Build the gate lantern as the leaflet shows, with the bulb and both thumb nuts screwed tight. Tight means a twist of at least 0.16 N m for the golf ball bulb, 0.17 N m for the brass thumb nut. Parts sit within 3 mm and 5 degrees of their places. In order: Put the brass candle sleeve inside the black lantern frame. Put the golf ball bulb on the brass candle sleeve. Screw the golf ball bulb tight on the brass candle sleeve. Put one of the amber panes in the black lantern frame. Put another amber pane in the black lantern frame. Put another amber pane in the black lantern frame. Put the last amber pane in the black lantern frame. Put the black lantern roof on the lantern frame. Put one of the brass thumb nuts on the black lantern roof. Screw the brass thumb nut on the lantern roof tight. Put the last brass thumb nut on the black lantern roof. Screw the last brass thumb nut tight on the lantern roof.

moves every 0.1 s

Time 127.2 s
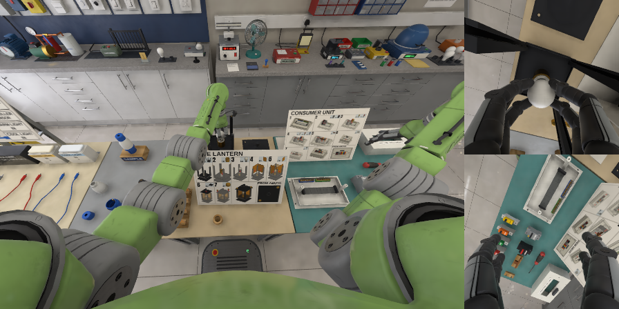C557 R646623329500600500444500583126t518426647i518574647m482574647r482426647e590583280 L482664387499600501524501403022t519518646i518480646m482479646r482520646e466599311 E498556

L498500498500556500500i502521492m502524490r502477491
L498500498500556500500i502521492m502524490r502477491
L498500498500557500500i502521492m502524490r502477491
L498500498500557500500i502521492m502524490r502477491
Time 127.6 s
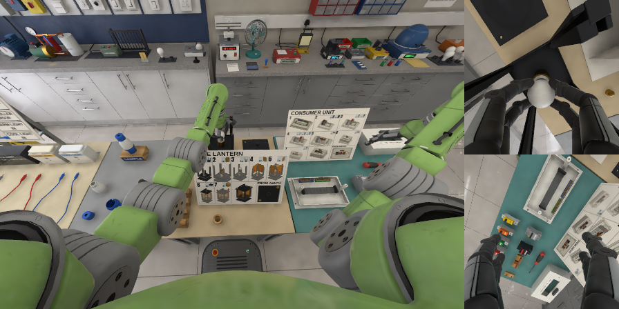C557 R646623329500600500444500583126t518426647i518574647m482574647r482426647e590583280 L482664387500600501447501415022t519518646i518480646m482479646r482520646e465601311 E498556

L498500498500557500500i502521492m502524489r502477490
L497500498500556501500i502521492m502524489r502477490
L497500499500556501500i502521492m502524490r502477491
L498500499500556500500i502522492m502525490r502477491
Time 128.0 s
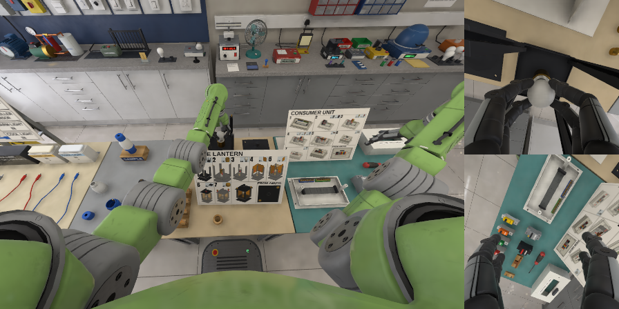C557 R646623329500600500444500583126t518426647i518574647m482574647r482426647e590583280 L482664387500600501402500480022t519518646i518480646m482479646r482520646e465603310 E498556

L498500499500557500500i502522492m502525490r502477491
L498500499501557500500i502521492m502525490r502477491
L498500499501556500500i502522492m502525490r502477491
L498500499500556501500i502522492m502525490r502477491
